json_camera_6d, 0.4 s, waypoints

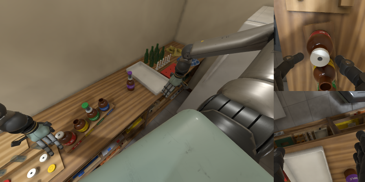R 268 -10 720, 1 61 79, -85 42 -31, 126, tips 0 -75 145, 23 74 147, 0 74 147, -23 74 147. L -490 264 555, 0 62 79, -65 -60 47, 57, tips 0 38 145, 23 -100 131, 0 -37 147, -23 -101 131. Base. Camera 1660, 0 -61 -79
{"right": {"position": [0.268, -0.010, 0.720], "rotation": [0.521, 0.675, -0.522, -0.853, 0.419, -0.311], "gripper": 0.126, "thumb": [0.000, -0.075, 0.145], "index": [0.023, 0.074, 0.147], "middle": [0.000, 0.074, 0.147], "ring": [-0.023, 0.074, 0.147]}, "left": {"position": [-0.490, 0.264, 0.555], "rotation": [-0.762, 0.509, -0.401, -0.648, -0.600, 0.470], "gripper": 0.057, "thumb": [0.000, 0.038, 0.145], "index": [0.023, -0.100, 0.131], "middle": [0.000, -0.037, 0.147], "ring": [-0.023, -0.101, 0.131]}, "base": [0.000, 0.000, 0.000]}

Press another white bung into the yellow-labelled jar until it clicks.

{"right": {"position": [0.268, -0.010, 0.719], "rotation": [0.521, 0.675, -0.522, -0.853, 0.419, -0.310], "gripper": 0.126, "thumb": [0.000, -0.075, 0.145], "index": [0.023, 0.074, 0.147], "middle": [0.000, 0.074, 0.147], "ring": [-0.023, 0.074, 0.147]}, "left": {"position": [-0.560, 0.361, 0.544], "rotation": [-0.381, 0.730, -0.567, -0.925, -0.298, 0.237], "gripper": 0.058, "thumb": [0.000, 0.039, 0.144], "index": [0.023, -0.103, 0.129], "middle": [0.000, -0.037, 0.147], "ring": [-0.023, -0.103, 0.129]}, "base": [0.000, 0.000, 0.000]}
